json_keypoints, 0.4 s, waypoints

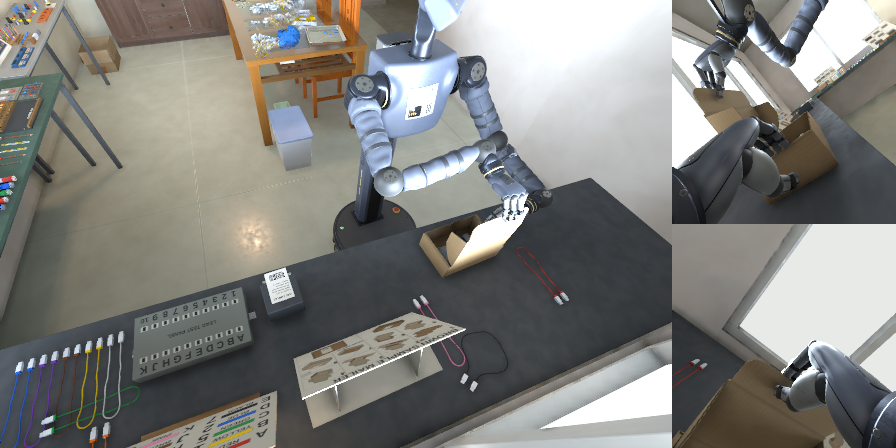R 605 55 284, 52 0 -86, 86 2 52, 0, tips 15 37 124, 17 50 125, 5 50 124, -13 51 122, -28 54 110. L 509 164 70, 3 -68 -73, 1 73 -68, 40, tips 15 -20 125, 21 -74 126, 4 -76 125, -12 -75 122, -28 -77 109. Base. Camera 929 -693 1012, -55 25 -80, 39 92 2
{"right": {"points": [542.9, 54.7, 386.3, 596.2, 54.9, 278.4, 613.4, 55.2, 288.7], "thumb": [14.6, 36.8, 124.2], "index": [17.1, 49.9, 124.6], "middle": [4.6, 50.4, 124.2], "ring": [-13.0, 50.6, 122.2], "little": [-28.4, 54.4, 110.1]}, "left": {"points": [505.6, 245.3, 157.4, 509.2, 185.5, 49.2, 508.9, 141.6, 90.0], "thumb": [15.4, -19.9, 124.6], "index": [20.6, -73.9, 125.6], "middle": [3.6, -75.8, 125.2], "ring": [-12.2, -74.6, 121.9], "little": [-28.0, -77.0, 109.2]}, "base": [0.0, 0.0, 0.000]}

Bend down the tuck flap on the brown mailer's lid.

{"right": {"points": [502.4, 54.5, 354.6, 585.6, 54.2, 267.6, 599.0, 54.4, 282.7], "thumb": [17.7, 66.0, 111.1], "index": [19.8, 37.0, 119.5], "middle": [5.0, 44.9, 121.2], "ring": [-11.8, 44.9, 119.5], "little": [-26.4, 50.2, 108.2]}, "left": {"points": [507.4, 238.3, 136.9, 507.6, 179.3, 30.0, 508.5, 144.8, 58.4], "thumb": [15.5, -19.9, 124.6], "index": [21.8, -68.8, 124.8], "middle": [4.6, -49.3, 118.0], "little": [-27.9, -77.1, 109.2]}}
